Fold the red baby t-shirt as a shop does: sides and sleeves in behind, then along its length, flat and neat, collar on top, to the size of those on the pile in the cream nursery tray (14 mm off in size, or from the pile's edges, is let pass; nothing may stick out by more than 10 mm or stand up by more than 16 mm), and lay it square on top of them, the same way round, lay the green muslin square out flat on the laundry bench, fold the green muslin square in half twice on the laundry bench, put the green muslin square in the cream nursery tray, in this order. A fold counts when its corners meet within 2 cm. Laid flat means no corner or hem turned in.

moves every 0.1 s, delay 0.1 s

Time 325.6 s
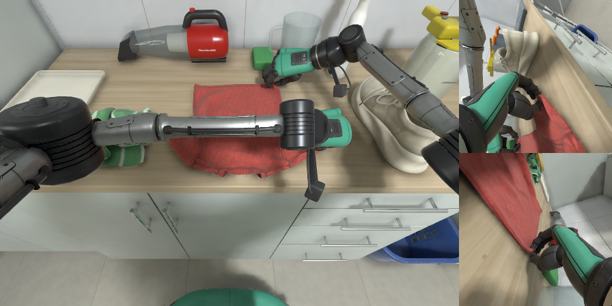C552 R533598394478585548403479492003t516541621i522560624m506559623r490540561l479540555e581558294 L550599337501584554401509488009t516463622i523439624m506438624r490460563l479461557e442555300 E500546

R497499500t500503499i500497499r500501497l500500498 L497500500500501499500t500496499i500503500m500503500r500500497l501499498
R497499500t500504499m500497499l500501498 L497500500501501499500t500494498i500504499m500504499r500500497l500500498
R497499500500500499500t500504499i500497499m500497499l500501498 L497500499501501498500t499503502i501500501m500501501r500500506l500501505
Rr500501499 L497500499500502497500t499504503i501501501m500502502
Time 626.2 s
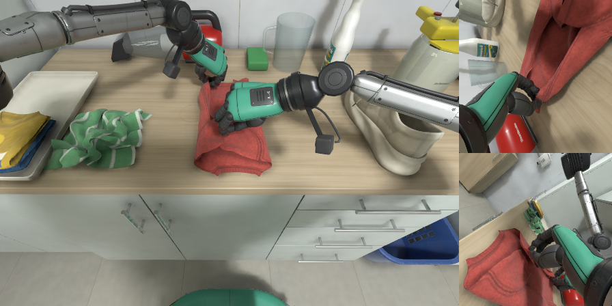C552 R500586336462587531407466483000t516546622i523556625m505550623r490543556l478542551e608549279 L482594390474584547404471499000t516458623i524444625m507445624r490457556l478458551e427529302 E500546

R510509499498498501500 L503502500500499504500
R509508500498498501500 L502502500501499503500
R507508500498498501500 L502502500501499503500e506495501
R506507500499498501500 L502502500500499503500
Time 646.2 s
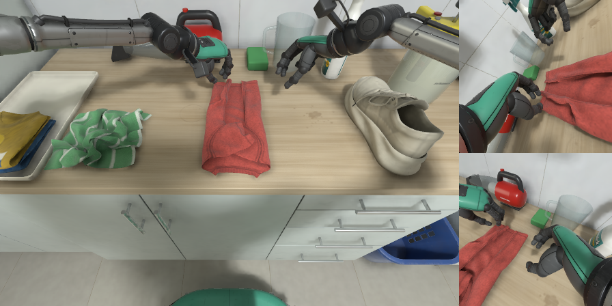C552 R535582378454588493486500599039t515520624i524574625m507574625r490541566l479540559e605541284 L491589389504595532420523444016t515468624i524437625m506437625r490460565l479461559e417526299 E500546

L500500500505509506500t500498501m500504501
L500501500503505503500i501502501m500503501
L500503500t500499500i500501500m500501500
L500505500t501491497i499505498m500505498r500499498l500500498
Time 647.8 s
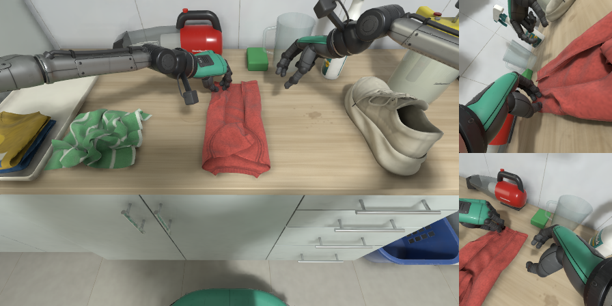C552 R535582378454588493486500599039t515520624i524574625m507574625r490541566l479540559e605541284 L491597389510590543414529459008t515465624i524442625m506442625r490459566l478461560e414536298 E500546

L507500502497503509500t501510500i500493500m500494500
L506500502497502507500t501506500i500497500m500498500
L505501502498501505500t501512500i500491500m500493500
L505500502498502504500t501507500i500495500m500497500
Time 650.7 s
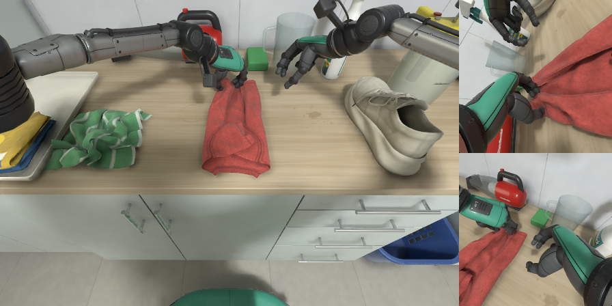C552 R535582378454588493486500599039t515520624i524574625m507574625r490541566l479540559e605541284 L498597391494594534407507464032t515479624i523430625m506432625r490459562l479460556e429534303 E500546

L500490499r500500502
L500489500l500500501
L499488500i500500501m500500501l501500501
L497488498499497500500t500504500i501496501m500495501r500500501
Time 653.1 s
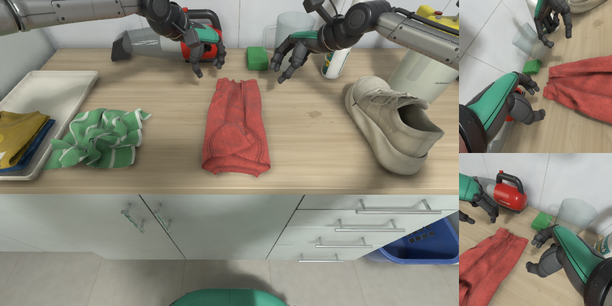C553 R531582384453588494486500599041t515519624i524575625m507575625r490541566l479540559e600540288 L484582388501599516426512434044t515483624i524424626m506424625r490460566l478460559e417523299 E500546

R492501510 L503501506494489493500e507499502
R493501510t500499500i500501500m500502500 L502501506494489492500t500501500e507499503
R493501509i500501500 L503501506494488491500
R492501508t500499500i500501500 L503502506494488492500
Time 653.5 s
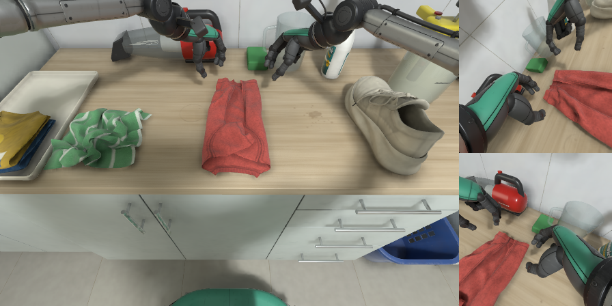C553 R528583388454589494487500599043t515518624i524576625m507576625r490541566l479540559e595540292 L486583391511599508440513421045t515483624i524423626m506423626r490460566l478460559e420524300 E500546

R492502508501501500500 L503502506493488492500
R492503508t500498500i500501500m500501500 L503503505493487491500t500501500i500499500m500499500
R492503507500501499500 L503503504493487491500
R493502506i500501500 L502503504493487491500i500499500m500499500
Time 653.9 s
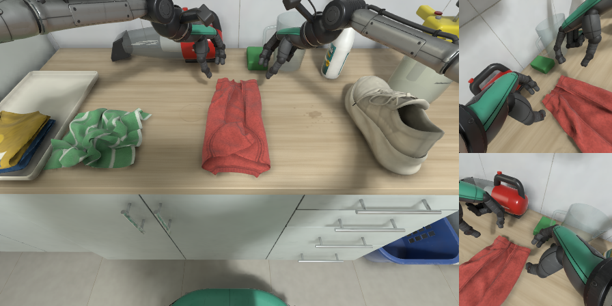C553 R524584392454589495488500599045t514517624i524577625m507577625r490541566l479540559e590541294 L488584393524597501458511410046t515484624i524423626m506423626r490460566l478460559e422525301 E500546

R493502505i500501500 L502503504493487491500i500499500
R493503505t501499500i500502500m500501500 L502503503493487491500
R493503505500501500500i500501500 L503504502493487492500
R493503504 L502505502494488492500t500501500m500499500
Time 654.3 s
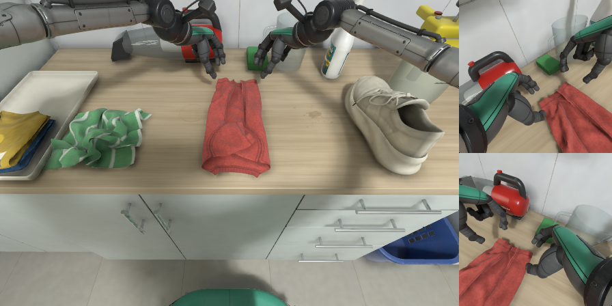C553 R521585394455589494488500599047t515516624i524578625m507578625r490541566l479540559e586541297 L489585395537593496478505403047t515484624i524422626m506422626r490460566l478460559e423526301 E500546

R493504502 L502504501496491494500
R495505502 L502505500497494496500
R495506502 L503506500e505500502
R495508501 L503508500
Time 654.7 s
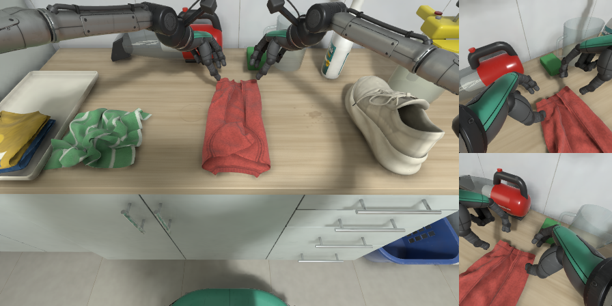C553 R519587395455589495489500599048t515515624i524578625m507578625r490541566l479540559e583542298 L491588395545589496490500400049t515485624i524422626m506421626r490460566l478460559e424527301 E500546

R495510500 L503509501
R495511500 L503511500
R495510500 L503511499
R496510499 L502510499
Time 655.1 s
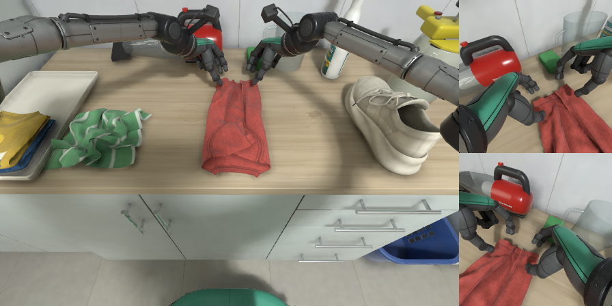C553 R516592396455589495489500599048t515515624i524578625m507578625r490541566l479540559e581544298 L492592395545589496490500401049t515485624i524422626m506421626r490460566l478460559e426529302 E500546

R497510498 L502510499
R497509498 L502509500
R497508499e499500500 L502508500
R498507499 L502506499
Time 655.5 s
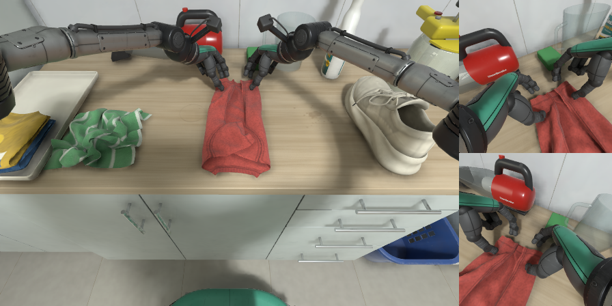C553 R515596395455589495489500599048t515515624i524578625m507578625r490541566l479540559e580546299 L493597395545589496490500400049t515485624i524422626m506421626r490460566l478460559e427531302 E500546

L501504499
hold
Rm499500500
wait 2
R500501499499500499500 L500502498498500500500t500499500i500501500
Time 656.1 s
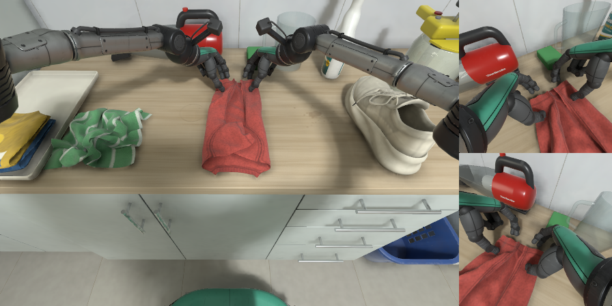C553 R514597395455589495489500599048t515515624i524578625m506579625r490541566l479540559e579546299 L493597395545589496490501400049t515485624i524422626m507421625r490460566l478460559e428532303 E500546

R501501498498500499500t500505500i500497500m500498500 L500502497t500495500i500503500m500502500r500500499
R501501497t500512498i499494499m500495499r500500498l500500498 L500502496498500500500t501488499i499506499m500506499r500500497l501500498
R500501497t500513498i499494499m500493499r500500497 L500502496t501488498i499506499m499508498
R500501497499500500500t501516497i499491499m500490499l500500497 L500502496t501483497i499509499m499510498r500500497l501500497
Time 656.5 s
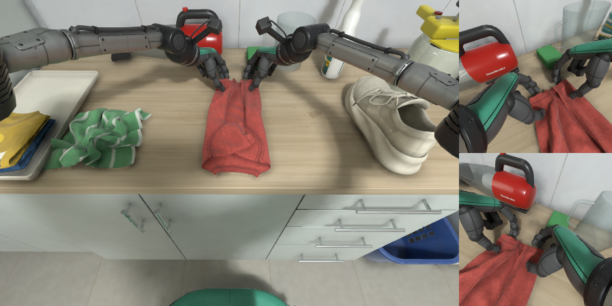C553 R515597394455589494489501599038t515523624i523574625m506576624r490541565l479540558e580546299 L493597394545589495490499400038t516478624i523426625m507423625r490460565l479460558e427532302 E500546

R500500497t501515497i500491499m500491499r500500497 L500501496t501484496i500509498m499510498r500500497
R501500497t501509498r500500497l501500498 L499501497t500487497i500509499m500508499r500500497l500500498
R501500497499500500500t500500501i500498500m500497500l501501498 L499500497t500491498i500507499m500507499r500500497l500500498
R500500497i500499501r500500497l501501498 L500500497499500500500t500494499i499506500m500506500r500500497l500499498
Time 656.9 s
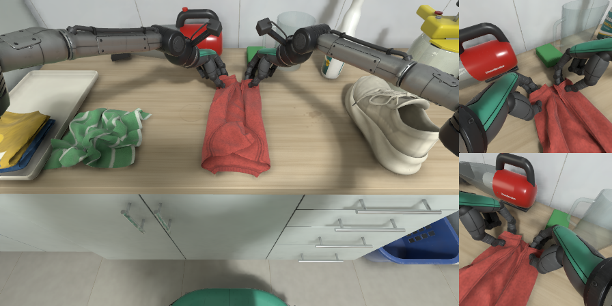C553 R515597393455589493489502599013t516537621i523565624m506567623r490541561l479540556e581545298 L493598393545589494490499400011t517461620i523436624m506434622r490460561l479460555e426531302 E500546

R500500496m500499501l500500498 L500499497t500495499i499505499m500506500l500499498
R500500496t500500501i500498500m500498500r500501497l500500498 L500499497t500501501i500502500m500503501r500499497l500499498
R500500497499500500500t500502500i500498499m500497500l500500498 L500500497t499505502i501500500m500500501l500499498
R500500497i500497500r500501498 L500500497499500501500t499504502i501500501l500499498
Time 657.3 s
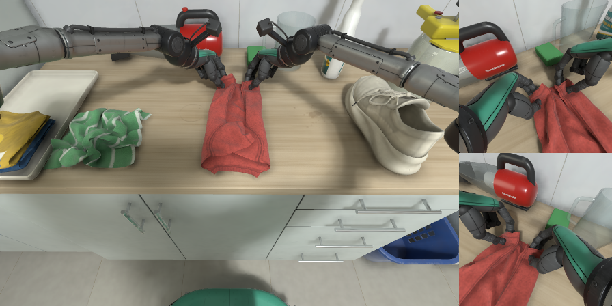C553 R515597391455589493489503599015t516534623i523564625m507566624r490541558l479540553e582545298 L493598391545589494490498401004t516459620i523440624m506440623r490460558l478459553e425530302 E500546

R501500497499500500500t500503499m499497500r499501498l500501499 L499500497i500501501m500500501r500499499
R501500497498500500500i500498500l500501499 L500500496499500500500t500500501
R500500497i500498500m500497500r499501499 L500501496498500500500t500498500i500502500m500502500r499498499
R500500497498500500500t500502500r500501499l500501499 L500501497t500496499i500503499m500503499
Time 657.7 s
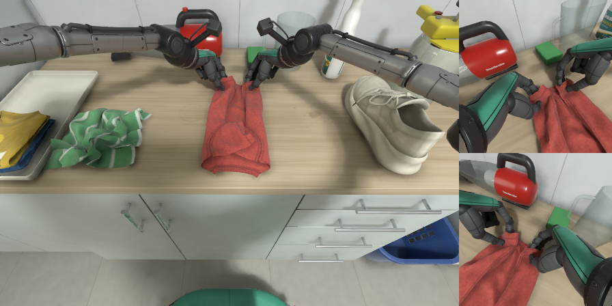C553 R515597390455589491489505599010t516537622i523561625m506563624r490542556l478541551e583545298 L493597390545589492490496401007t516462622i523441625m506439624r490459557l478458551e425529302 E500546

Ri500498500 L500501497498500500500t500494498i500504499m500504499
R500500499499500500500t500503500m500498500 Lt501493498i499505499m500505499
Rt500503499i500497499 Lt501492498i499505499
Rt500504499m500497500 Lm500504499
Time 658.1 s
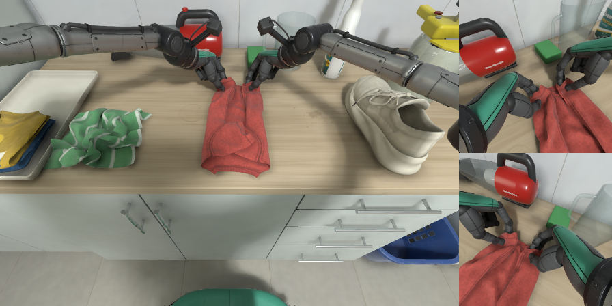C553 R515597389455589489489507599006t516539622i523560625m506561624r490543556l478542551e583545297 L493598389545589490490494401001t516459622i523443624m506442623r490458556l478458551e424529302 E500546

Ri500497499 Lt501491497i499506498m499504499
Lt501490496i499507497m499505498
Rt500503499m499498499 Lt501489496m499505498
Rt500501500i500499500m500499500 Lt501488495i499508497m500506498
Lt501491497i499507498m500504499
Rm500499500 Lt500497499i500504499m500501500r500499499
Rt500502500
Ri500498500 Lt500495499i499505499m500502500
Rm500498500 Lt500492497i499506498m500503499
Rt500503499 Lt501490497i498507498m500504499
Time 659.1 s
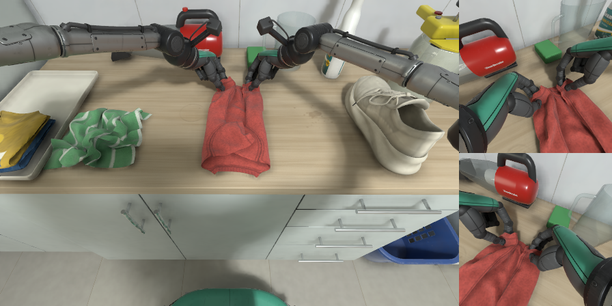C553 R515597389455589489489507599003t516540623i524558624m506559624r490543556l478542551e583545298 L493597389545589490490494401000t516459623i524443625m506445624r490457556l478458551e424529302 E500546

Lt501488495i498508497m500505498
R500499499t500505498i499497499m500497499 L500499500t501486495i498509497m500506498
R500497499501500500500t500507498i499496499m500496499 L500497499501500500500t501486494
R500495499502500500500t500504499i499497499m500498499 L500495499502500500500t501489496i499508497m500504498e498491498
R499492498503500500500 L500492498503500499500t500494498i499506498m500502499
R499490497504500500500m500498499 L500490497503500499500t500496499i500505499m500501500
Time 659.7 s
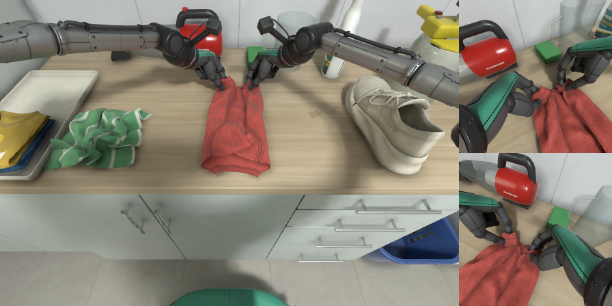C553 R515596389455589490489506599002t516540623i523557625m507558624r490543556l478542551e584545297 L493597389545589492490495401000t516458623i523443625m506446624r490457555l478458551e424527301 E500546

R499488497504500501500 L499488497503500500500
R499487496503500501500 L499487496502500500500
R500486495 L498486495t500494498i499505498m500502499
R500486494 L497486494
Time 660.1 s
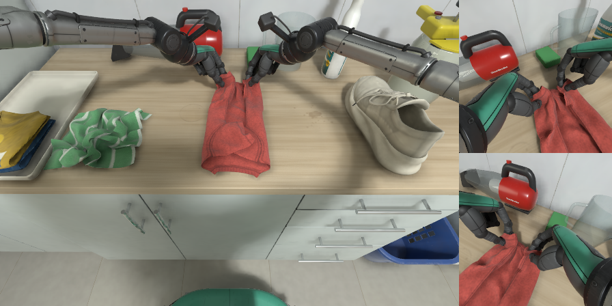C553 R515592388455589495489500599002t516540623i523556624m507558624r490543556l478542551e587543296 L493592388545589496490500400000t516459623i524444626m506445625r490457555l478458551e422523300 E500546

R500485493 L497485493
R500486493 L497486493
R500487494e506492497 L497488493
R500491495e504492499 L498491495500501500500
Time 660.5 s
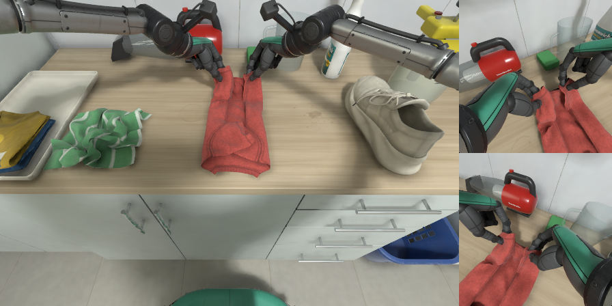C553 R515586385455589495489500599002t516540623i523556624m507558624r490543556l478542551e590541295 L491586385545589496491500400000t516459623i524444625m506446624r490457555l478458551e418518298 E500546

hold
hold
R500500500
hold
